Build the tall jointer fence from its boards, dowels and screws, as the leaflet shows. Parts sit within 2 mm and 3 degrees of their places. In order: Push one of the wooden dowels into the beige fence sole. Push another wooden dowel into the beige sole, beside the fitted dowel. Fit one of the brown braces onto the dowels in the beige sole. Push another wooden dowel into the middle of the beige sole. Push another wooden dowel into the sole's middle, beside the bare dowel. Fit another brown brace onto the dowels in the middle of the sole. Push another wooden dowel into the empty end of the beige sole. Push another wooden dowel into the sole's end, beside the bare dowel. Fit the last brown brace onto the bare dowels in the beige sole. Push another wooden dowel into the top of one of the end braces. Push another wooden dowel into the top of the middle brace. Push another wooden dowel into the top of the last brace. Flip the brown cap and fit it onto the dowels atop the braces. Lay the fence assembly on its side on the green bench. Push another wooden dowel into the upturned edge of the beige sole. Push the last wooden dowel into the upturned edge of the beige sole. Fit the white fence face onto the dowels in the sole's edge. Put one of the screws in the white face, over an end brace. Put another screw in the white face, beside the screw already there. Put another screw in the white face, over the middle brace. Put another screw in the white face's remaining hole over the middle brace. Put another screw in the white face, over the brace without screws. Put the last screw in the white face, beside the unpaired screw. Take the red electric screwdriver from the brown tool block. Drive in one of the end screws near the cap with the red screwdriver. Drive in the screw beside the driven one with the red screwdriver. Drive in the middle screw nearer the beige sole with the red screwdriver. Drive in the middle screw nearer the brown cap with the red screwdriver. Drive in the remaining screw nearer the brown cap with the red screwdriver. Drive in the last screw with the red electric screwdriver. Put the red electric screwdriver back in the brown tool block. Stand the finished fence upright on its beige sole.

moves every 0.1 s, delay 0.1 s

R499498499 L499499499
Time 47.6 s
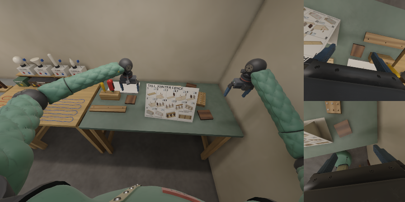C548 R638637388500600500600500494110e662629273 L458651417500600500400500506110e360596336

B500504500
B500514500
B500528500
B500540500
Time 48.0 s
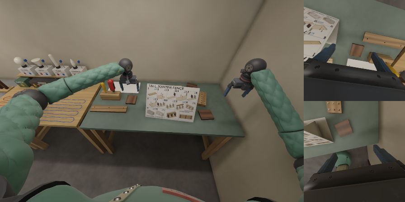C548 R637638388499600500600501494110e661629273 L457651418499600500400499506110e358596336

B500550500
B500554500
R499498498 B499554501
B499548501
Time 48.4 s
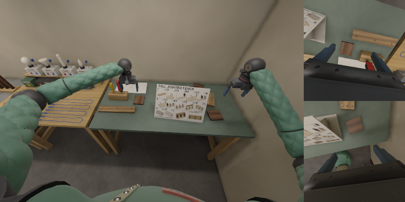C548 R637636388500600500600500494110e665629273 L457652417500600500400500506110e362596335

B500539501
B500526500
B500513500
hold
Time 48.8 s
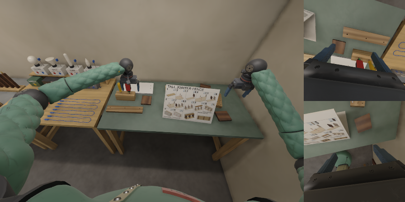C548 R640637388500600500600500494110e665629272 L460652417500600500400500506110e363596337

hold
hold
hold
hold
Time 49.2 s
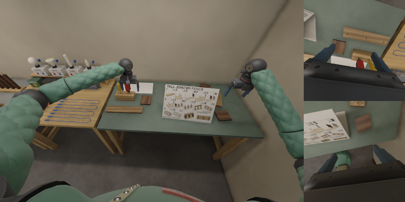C548 R638637388500600500600500494110e661629273 L457651417499600500400500506110e359596337

R496487500504500499500e506490503 L496491499502500499500
R499476501509500499500e516479497 L499482500504500500500
R501466501513500499500e525468491 L501471500506500500500
R501462502515500499500e527464489 L501463500508500499500
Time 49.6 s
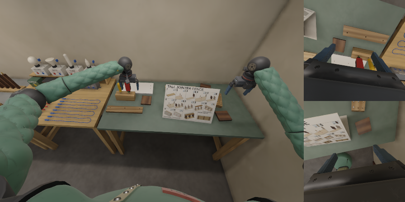C548 R638631388501600508600499494110e667625270 L458647417500600503400500506110e359595336

R501465502514500500500e522468492 L499456501510500499500
R499473501511500500500e512481496 L498455502511500499500
R498485501 L498458502510500499500
R497494500 L498463503508500499500
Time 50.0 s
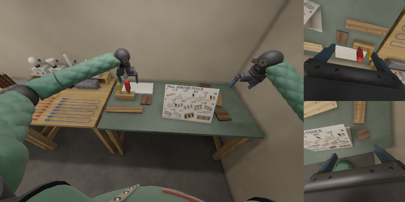C548 R638618390502597526600500494110e677611265 L458627419501598519400500506110e354587336

L499473502506500500500
L500480501504500500500
L499489499502500500500
hold
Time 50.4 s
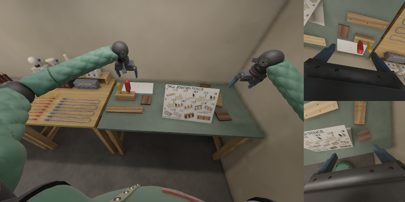C548 R638618390502597525600500494110e677611264 L458619420501597525400500506110e353584335

R499498498
hold
hold
hold
R498497498 L499499498
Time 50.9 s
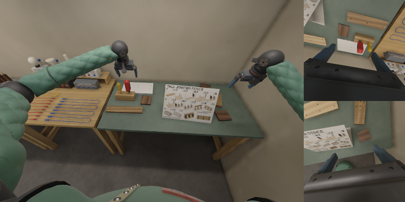C548 R638618390502597525600500494110e677611264 L458619420501597526400500506110e353584335

L498498498
R498497498
L498498498
hold
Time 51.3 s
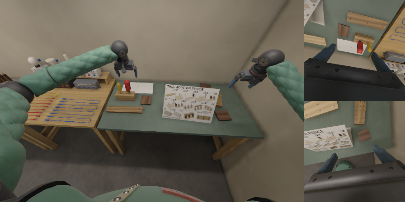C548 R638618390502597525600500494110e677611264 L457619419501597526400500506110e352584335

hold
hold
B503501500
B507502501
B511503501
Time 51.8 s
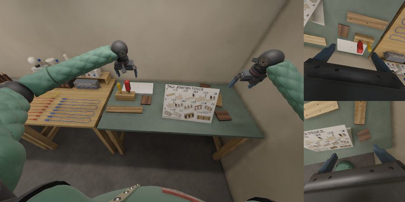C548 R638618390502597525600500494110e677611265 L457619419501597526400500506110e352584336

B515505500
B519506500
B522507501
B524507501
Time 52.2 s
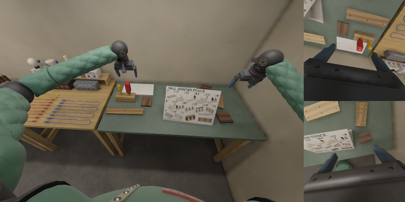C548 R638618390502597525600500494110e676611266 L457619420501597526400500506110e352584336

B527508500
B530509501
B533510501
B534510501
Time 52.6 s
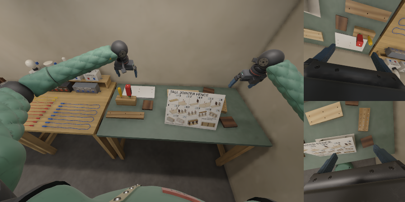C548 R638618390502597525600500494110e677611265 L457619420501597526400500506110e352584336

B534510501
B535511501
B534511501
B534510501
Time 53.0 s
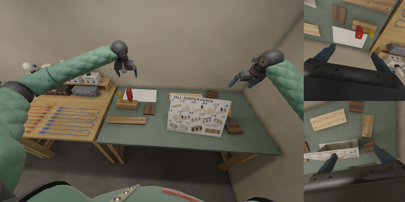C548 R638618390502597525600500494110e677611264 L457619419501597525400500506110e352584335

B532509501
B530509501
B528509501
B526508501
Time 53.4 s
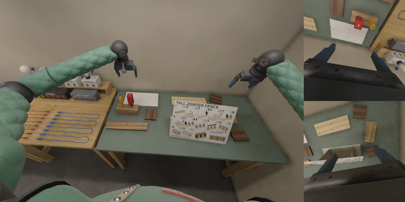C548 R638618389502597525600500494110e677611264 L458619419501597526400500506110e352584335

B522507501
B519506500
B516505500
B512503500
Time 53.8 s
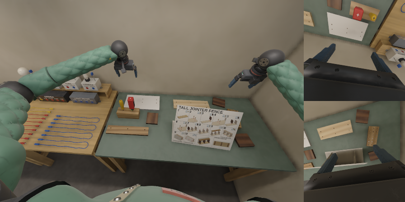C548 R638618389502597525600500494110e677611264 L458619419501597525400500506110e352584335

B507502501
hold
hold
hold
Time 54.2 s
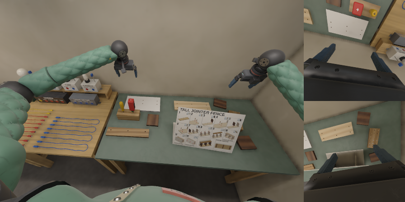C548 R638618389502597525600500494110e677611263 L458619419501597525400500506110e352584334

hold
hold
hold
hold
